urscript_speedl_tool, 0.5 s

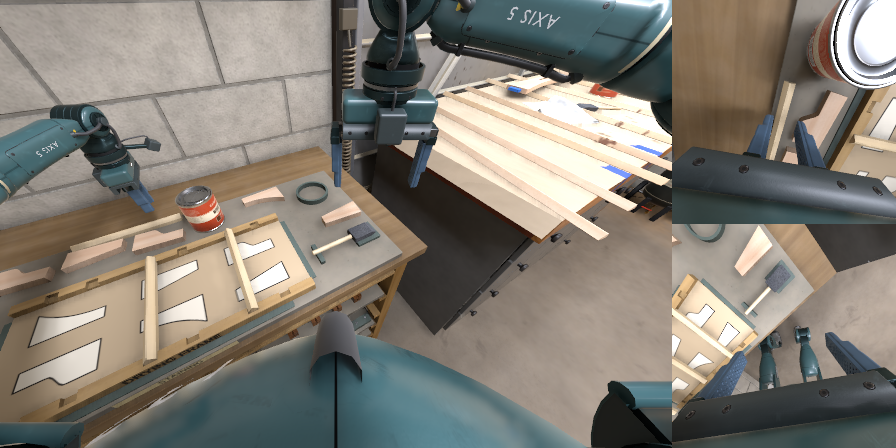R 64 206 302, 0 100 0, 100 0 0, 110. L -495 385 448, 1 100 0, 51 0 -86, 31. Base. Head 0 46. Camera 483, 0 72 69, 100 0 0

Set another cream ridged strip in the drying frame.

speedl(in_tool([0.000, 0.000, 0.000, 0.00, 0.00, 0.00]), a=5) # right
rq_move(0) # right
speedl(in_tool([-0.004, -0.005, 0.025, 0.00, 0.00, 0.03]), a=5) # left
rq_move(184) # left
set_base([0.000, 0.000, 0.000])
set_head([0.00, 0.00])
